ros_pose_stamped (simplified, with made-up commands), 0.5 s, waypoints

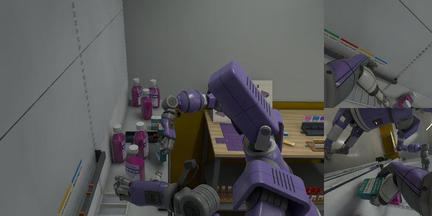R 462 -183 89, 43 34 -84, -62 78 0, 53, tips 15 12 124, 23 80 126, 6 80 125, -10 42 56. L 414 280 337, 44 -81 -39, -88 -48 -1, 96, tips 15 12 123, 21 -106 124, 4 -106 125, -13 -107 122. Base. Camera 212 830 873, 21 -85 -48, -97 -23 -1
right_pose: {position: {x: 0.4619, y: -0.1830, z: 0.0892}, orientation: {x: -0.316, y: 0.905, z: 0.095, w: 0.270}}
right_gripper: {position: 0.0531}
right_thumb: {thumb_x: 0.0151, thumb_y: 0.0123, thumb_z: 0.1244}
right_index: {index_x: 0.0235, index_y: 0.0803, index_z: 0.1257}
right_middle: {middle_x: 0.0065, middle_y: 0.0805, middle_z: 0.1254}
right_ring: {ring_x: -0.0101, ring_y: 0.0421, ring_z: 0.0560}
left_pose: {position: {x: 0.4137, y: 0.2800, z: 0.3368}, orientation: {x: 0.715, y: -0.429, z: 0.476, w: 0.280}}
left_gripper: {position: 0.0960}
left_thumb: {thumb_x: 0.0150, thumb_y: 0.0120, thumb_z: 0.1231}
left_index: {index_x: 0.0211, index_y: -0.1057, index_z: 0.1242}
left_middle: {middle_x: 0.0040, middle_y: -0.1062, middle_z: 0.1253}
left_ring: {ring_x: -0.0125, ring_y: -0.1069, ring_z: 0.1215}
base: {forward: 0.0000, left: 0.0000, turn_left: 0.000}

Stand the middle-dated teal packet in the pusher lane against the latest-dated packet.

right_pose: {position: {x: 0.4555, y: -0.3795, z: 0.0975}, orientation: {x: -0.105, y: 0.955, z: 0.030, w: 0.277}}
right_gripper: {position: 0.0382}
right_thumb: {thumb_x: 0.0157, thumb_y: 0.0241, thumb_z: 0.1233}
right_index: {index_x: 0.0235, index_y: 0.0738, index_z: 0.1246}
right_middle: {middle_x: 0.0063, middle_y: 0.0746, middle_z: 0.1245}
right_ring: {ring_x: -0.0100, ring_y: 0.0417, ring_z: 0.0566}
left_pose: {position: {x: 0.4136, y: 0.2799, z: 0.3368}, orientation: {x: 0.715, y: -0.429, z: 0.476, w: 0.280}}
